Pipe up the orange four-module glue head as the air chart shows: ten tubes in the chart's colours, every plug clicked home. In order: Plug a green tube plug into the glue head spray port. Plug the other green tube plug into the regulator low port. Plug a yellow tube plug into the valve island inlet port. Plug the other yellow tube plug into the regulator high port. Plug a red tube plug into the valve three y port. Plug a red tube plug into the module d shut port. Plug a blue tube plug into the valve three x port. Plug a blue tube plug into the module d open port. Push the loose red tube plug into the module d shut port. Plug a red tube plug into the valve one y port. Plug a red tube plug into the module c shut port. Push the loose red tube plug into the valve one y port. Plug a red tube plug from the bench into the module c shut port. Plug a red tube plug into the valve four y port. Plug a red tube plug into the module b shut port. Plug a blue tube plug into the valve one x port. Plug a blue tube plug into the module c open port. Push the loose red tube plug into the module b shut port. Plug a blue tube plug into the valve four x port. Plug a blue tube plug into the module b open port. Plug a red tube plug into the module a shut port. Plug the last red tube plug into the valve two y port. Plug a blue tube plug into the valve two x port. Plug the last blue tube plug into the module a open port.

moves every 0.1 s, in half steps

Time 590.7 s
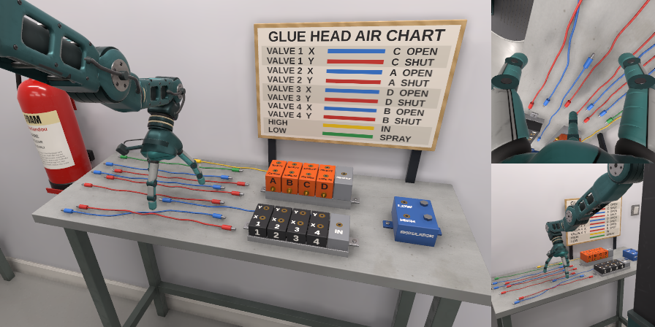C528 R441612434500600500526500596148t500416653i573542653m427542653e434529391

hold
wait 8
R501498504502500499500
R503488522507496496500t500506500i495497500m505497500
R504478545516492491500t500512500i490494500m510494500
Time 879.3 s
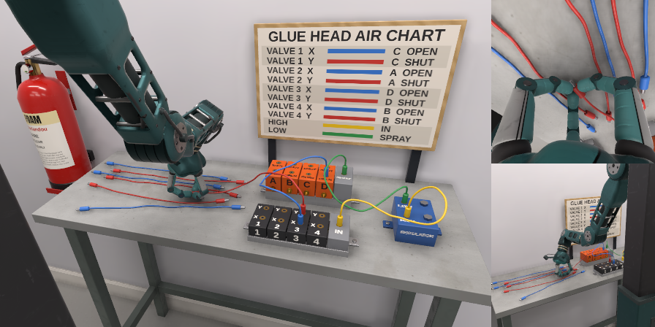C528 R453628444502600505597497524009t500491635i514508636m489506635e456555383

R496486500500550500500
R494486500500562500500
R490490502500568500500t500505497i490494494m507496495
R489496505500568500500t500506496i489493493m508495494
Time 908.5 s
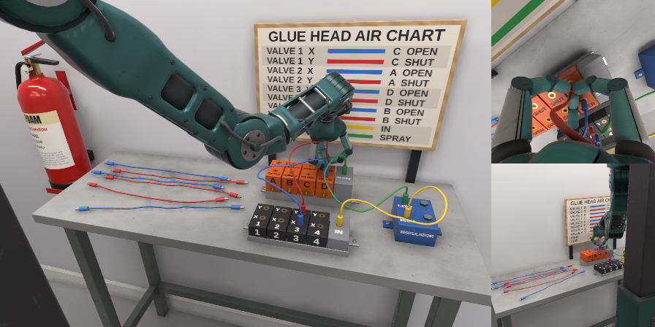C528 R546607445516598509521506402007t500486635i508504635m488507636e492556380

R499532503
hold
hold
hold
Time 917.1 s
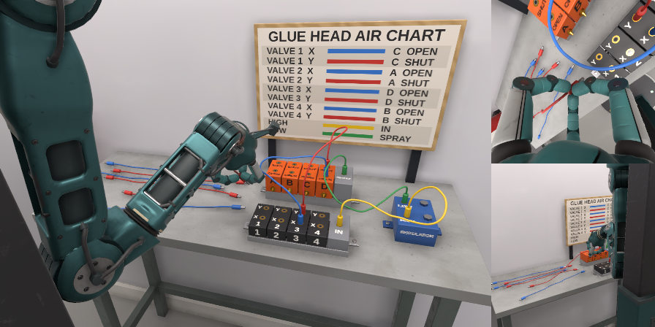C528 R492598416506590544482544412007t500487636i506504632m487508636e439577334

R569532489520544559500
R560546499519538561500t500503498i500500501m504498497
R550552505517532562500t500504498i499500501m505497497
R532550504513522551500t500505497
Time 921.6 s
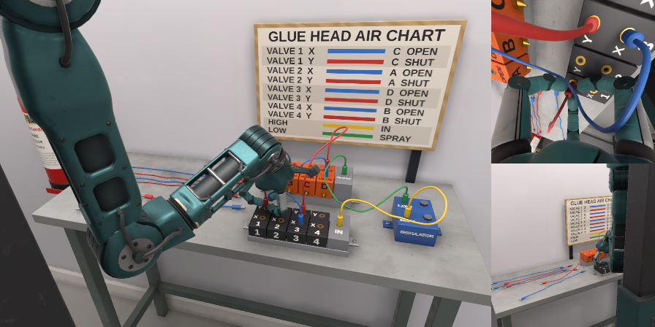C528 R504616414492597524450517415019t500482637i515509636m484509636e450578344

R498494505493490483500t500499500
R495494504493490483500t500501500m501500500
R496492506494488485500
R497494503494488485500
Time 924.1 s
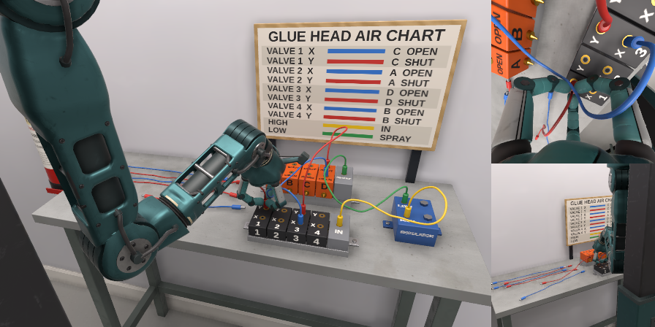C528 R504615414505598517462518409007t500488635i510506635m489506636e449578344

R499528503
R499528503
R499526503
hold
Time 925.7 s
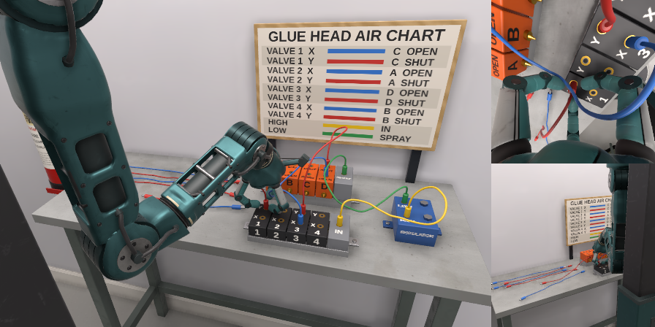C528 R504616415505598517462517409028t500477637i519511637m481511636e449578343

R500478500t500491500i508505500m492505500
R500464500
R498450501
R485446506504496494500
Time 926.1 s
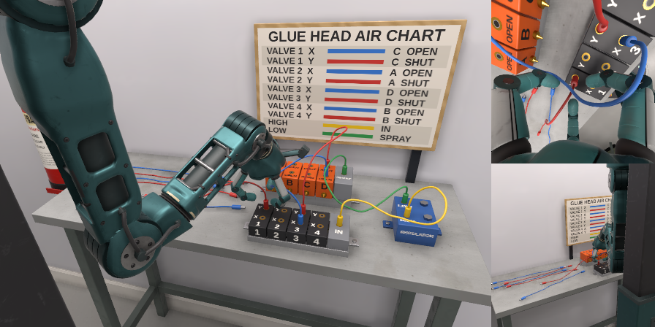C528 R504609415505598517462518409045t500469637i527515637m473515636e450578345

R466450512509488490500
R435458521511468489500
R413464530510450487500t500502500i497498500m502499500
R399474538507436486500t500507500i492496500m507496500
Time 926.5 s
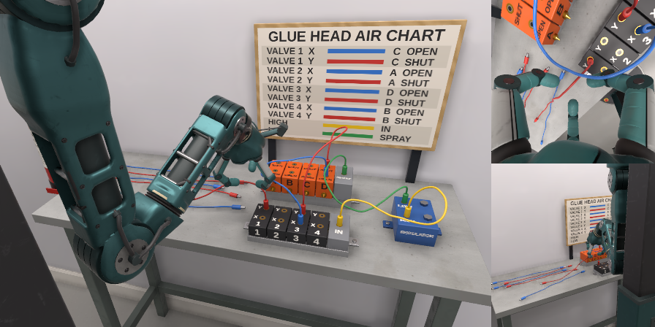C528 R492600419509596525483526405046t500469637i527516637m473516636e447578341

R395484540507426486500t500511500i491495500m509495500
R391492541508422488500t500505500i495497500m504498500
R390500542510424492500t500503500i496498500m504497500
R390506544508424494500t500502500
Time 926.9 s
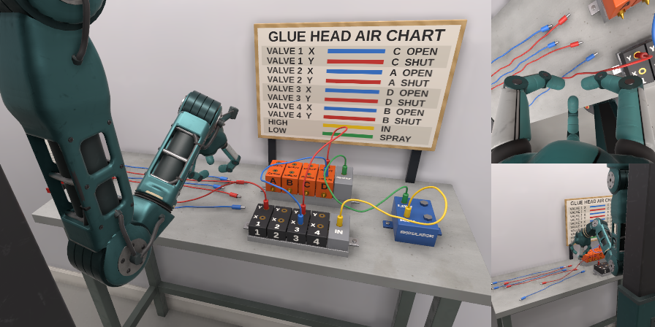C528 R469598427503594533535530411029t500477637i519511637m480512637e447578340

R392514543509426496500
R392524543509428501500t500500499i497498498m503498499
R394532542509428505500t500505497i491495495m509495495
R400544540506430510500t500501499i498499499m502499499
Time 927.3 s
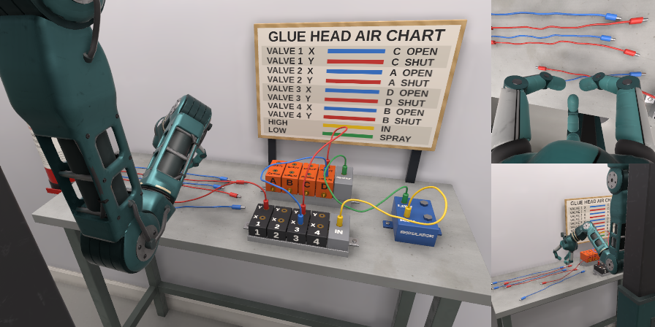C528 R449601435489593536571533438024t500478636i517510636m483510636e449578346

R406556539504436516500t500501501i502501501m499501501
R417572535497444523500
R433580530489454526500
R455570521483470522500
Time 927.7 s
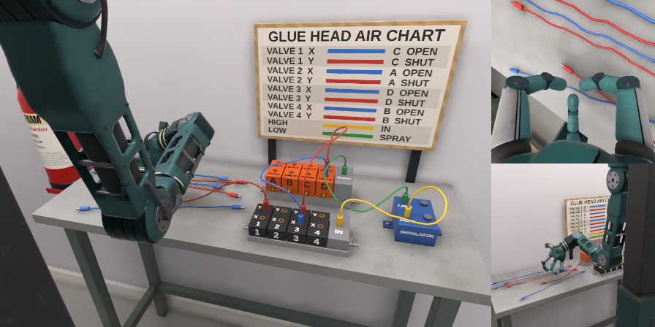C528 R429616443461589524586544475023t500480637i517510636m483510636e452576360

R475552513481486512500
R489528505487496505500
R498510501
hold
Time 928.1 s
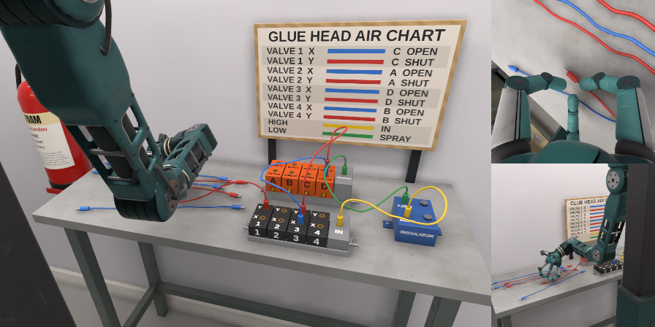C528 R425623444455588513585547476023t500480637i517510636m483510636e453574368

R502500499
R498502501t500502500i499499500m501499500
R491514504498508501500t500503499i497499499m503498499
R485524506498514501500t500501500i499499500m501499500
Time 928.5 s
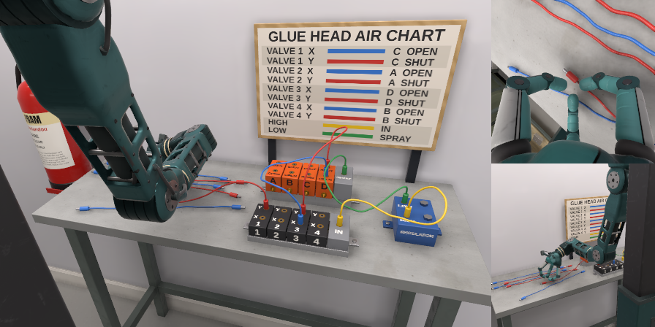C528 R425623444455588513585547476022t500481637i517510636m483510636e453574368

R484528504
R487524505500504500500
R491520504
R496516502t500502500i498499500m502499500
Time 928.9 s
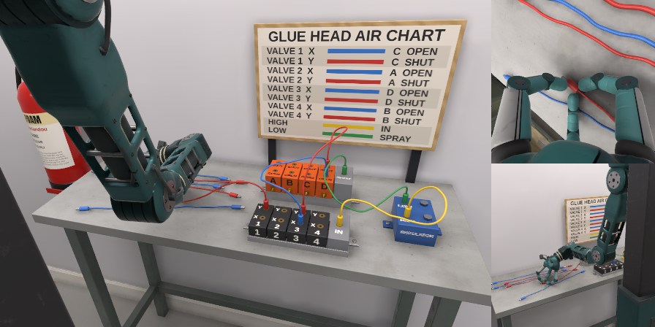C528 R422629446456588515583547470020t500481636i516509636m484509636e452574367

R498514501t500505500i496498500m504498500
R498514501
Rt500504500i496498500
Rt500504500i501500500m504498500
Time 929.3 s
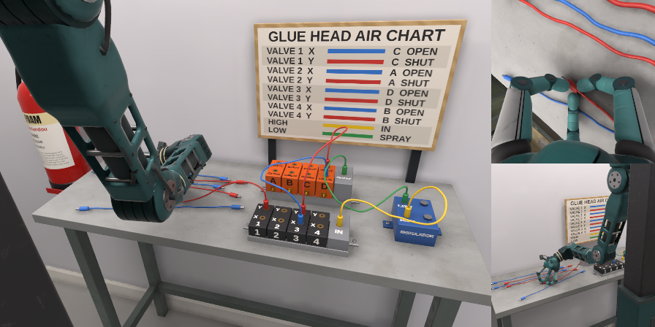C528 R422629445455588515583547470015t500484636i514508636m486508636e452574368

Rm504498500
Rt500504501m504498500
Rm500500499
hold
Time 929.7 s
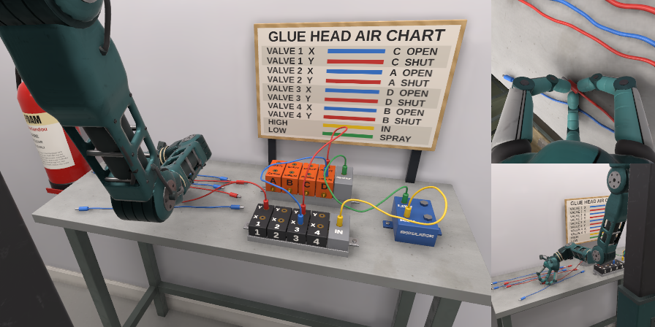C528 R421629446455588515583547470012t500487636i514508636m487507637e452574368

Rt500503500m500500499
R500516500t500503501
Rm500500501
hold
Rt500503501
hold
Rt500499501i499500500m501500500
Rt500502499i496497497m504497497
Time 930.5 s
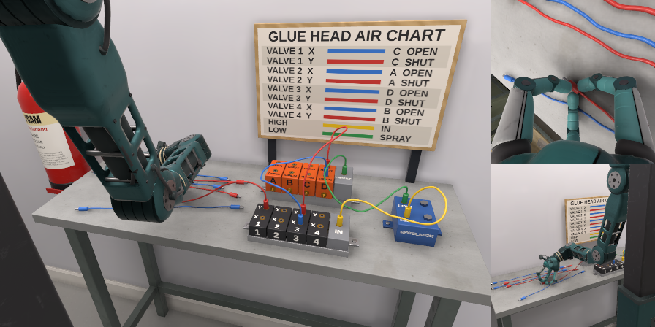C528 R421629446455588516583548471012t500488635i514508636m487508636e452574368

Rt500505497i492495494m508495494
Rt500507496i490494493m510494493
R500514500
R500502500t500503499
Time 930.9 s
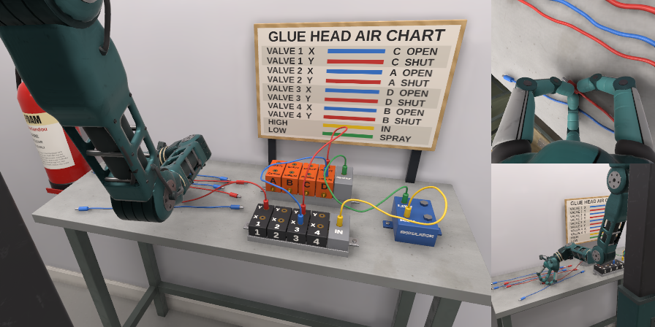C528 R421629446455588515583547470008t500493632i514508636m487507636e452574368

R500488500501500497500t500501500
R504464500510498494500t500501501i489494493m511494493
R513444499521496487500
R533424497529494475500t500501500
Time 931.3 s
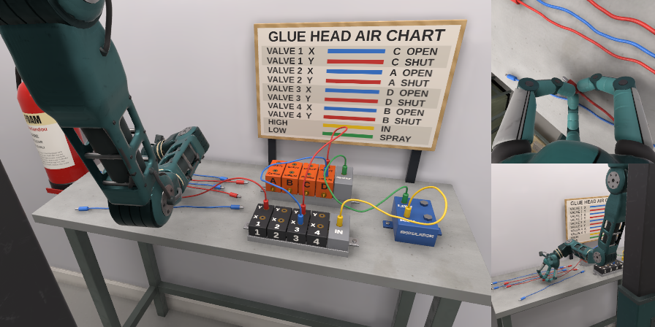C528 R423623446460589521586544474007t500495632i514508636m488507637e451575364

R555414497532494463500
R578420500527496456500
R592438503521502457500
R604452504514506462500
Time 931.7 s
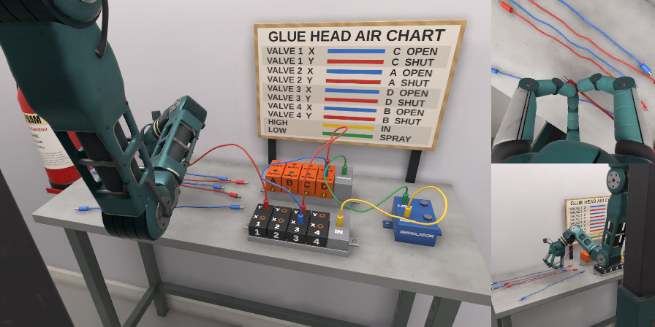C528 R438607446485591538596523483007t500495632i514508637m488507637e451576359

R607462503509508464500
R612468503505508465500
R614474502501510467500
R614480504498512468500
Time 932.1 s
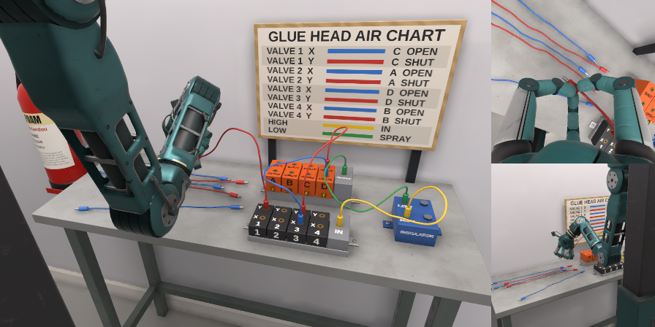C528 R458600447507590543598503479007t500495632i514508637m488507637e454576362

R614486504496512469500
R615490506492510471500
R614494504490510472500
R614496504488510472500
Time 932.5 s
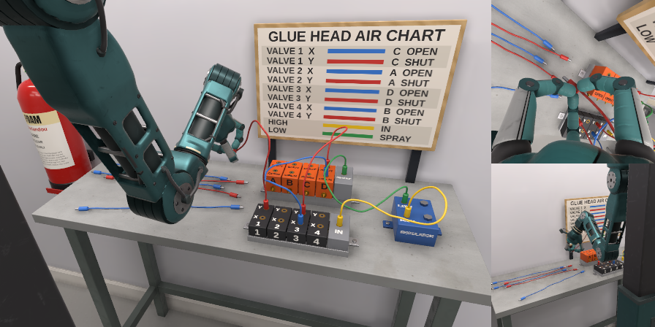C528 R486597448531587537593479471007t500495632i514508637m488507637e460573368

R614500504487510473500
R614502504483508475500
R614504504481508475500
R615506506475506476500
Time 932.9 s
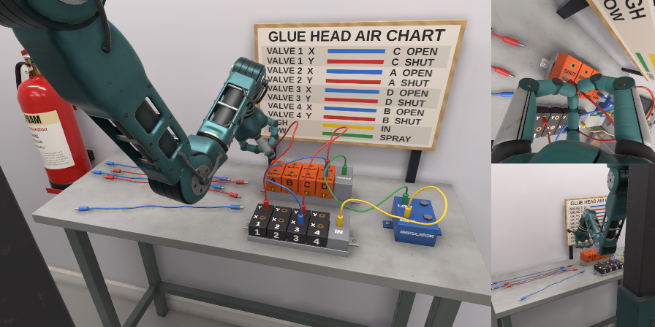C528 R511597448548584525586459470007t500495632i514508637m488507637e467569376

R613512507471504477500
R607518507460500478500
R594520506453496481500
R559516506458494487500
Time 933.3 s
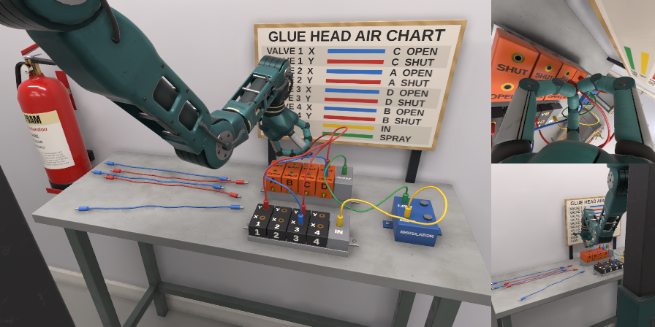C528 R533601448561579502578440483007t500495632i514508637m488507637e477558389

R528512504472496495500
R507508501485498500500
hold
R497500499
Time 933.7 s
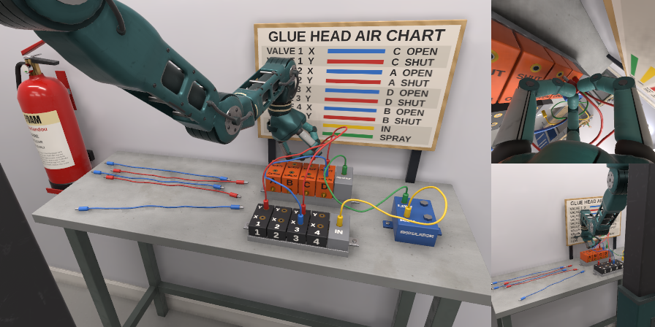C528 R537602448563578492577437493007t500495632i514508637m488507637e480552395

hold
R498502501
R493506503503500497500
R488510503
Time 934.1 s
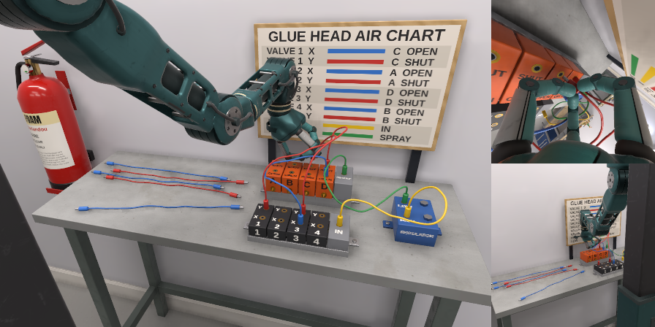C528 R537603449563577493577436493007t500495632i514508637m488507637e480552395

R493510499503500497500
R502508495
R506506493
R507506495
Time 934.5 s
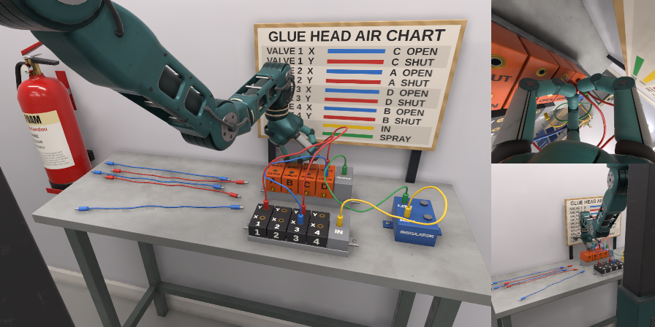C528 R536604448564576494576435492007t500495632i514508637m488507637e479554394

R505504496
R503504497t500501500i488493492m512493492
hold
Rt500501500
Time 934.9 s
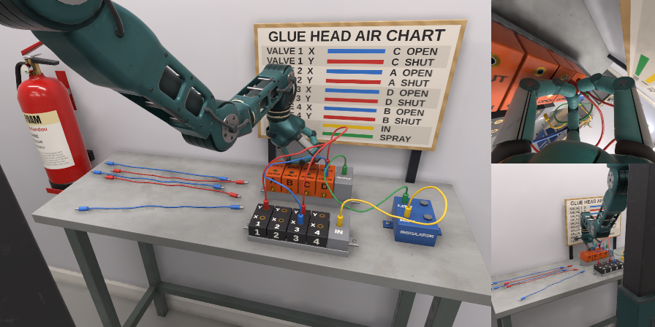C528 R537605447564576494576435492006t500496632i514508637m488507637e479554393

R498502501t500501500i487492491
hold
Rt500501500m512493491
R500500500t500501500
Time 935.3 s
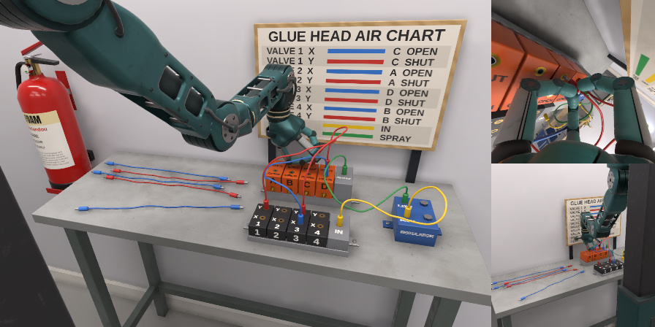C528 R537605447564576494576435492005t500496632i514508638m489507637e479554393

hold
Ri486492490
R502502499498502501500
R498502501t500501499
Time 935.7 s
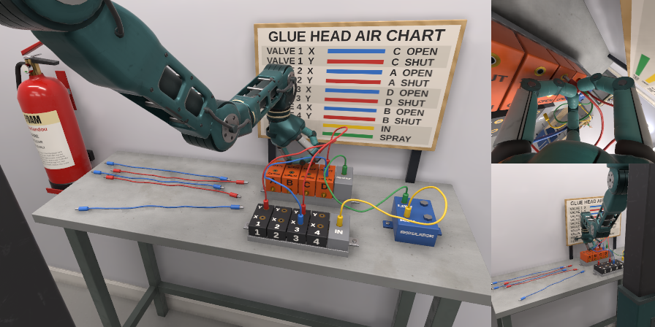C528 R537605447564576494576436492005t500497632i514508638m489506637e479554393

R495502504
R492500506502500504500
R489502505501500508500t500501500
R491504504500500511500
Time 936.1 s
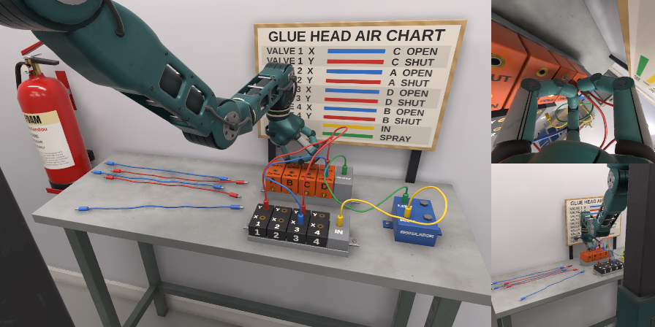C528 R536605448562578493577437491005t500497632i514508638m489507637e479553394

R491504504500498511500
R492506501500498511500
R492506501501500513500
R494506500500500511500t500499501i489493492m509495494
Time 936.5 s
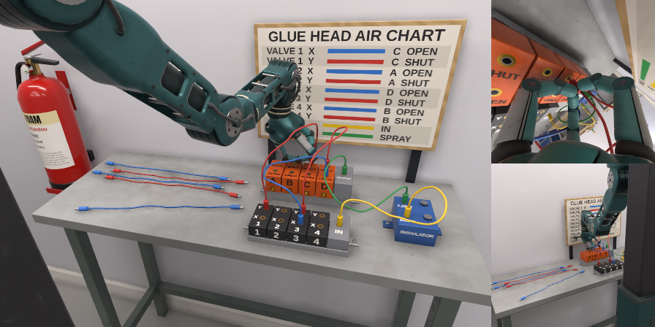C528 R534605448556582494582443491005t500497632i514508638m489506637e481552395

Rt500495503i494496496m504497498
hold
Rt500497502i493496496
R502504499t500502499i489494493m508495495
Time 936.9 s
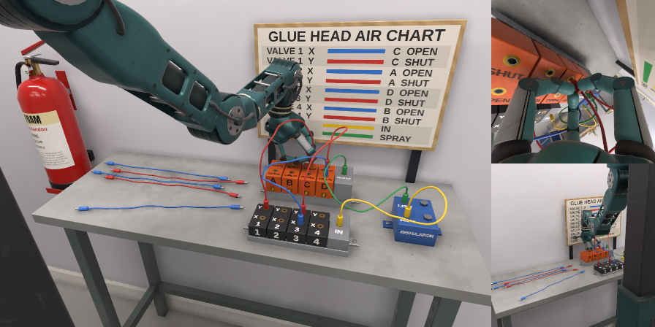C528 R534606449554584494583445491008t500493635i514508639m489506637e481551395

Rt500506496i486492489m512493491
hold
Rt500503498
R500502500502502504500t500499500i488493491m509495494
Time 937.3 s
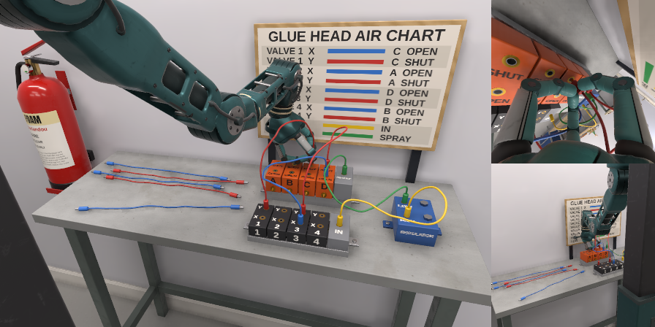C528 R534606448554584494583445491005t500497633i515508639m489506636e482551395

R498502501506510510500t500496503i493496496m504498499
R497504499512516519500
R499506498509512522500
R500506500506506524500t500501499i491495493m506497496
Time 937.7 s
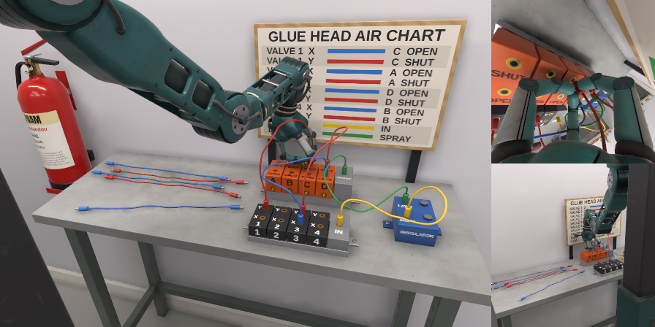C528 R533606448545589496588455482007t500493635i515509639m489506637e485550394

R500502500502502525500t500498499i494496495m503498497
R502500499504500524500t500492501i498499497m498501499
R503500501506500519500t500488502i501501498m494503500
R504498500507502512500m494504500
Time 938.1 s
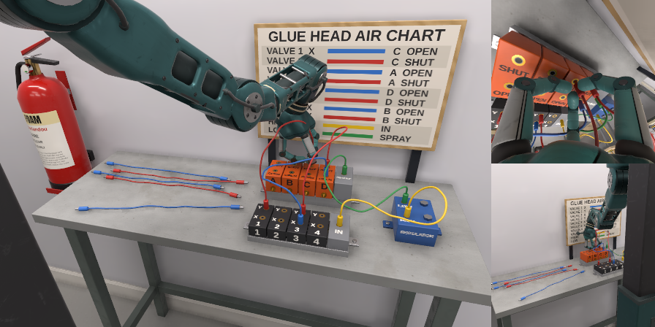C528 R533607449530595498593470480013t500487636i514508637m488507636e491545395

R504496500508504510500i502501499m495503501
R506496500508504510500
R506496500506504510500m499500500
R506496500506502508500
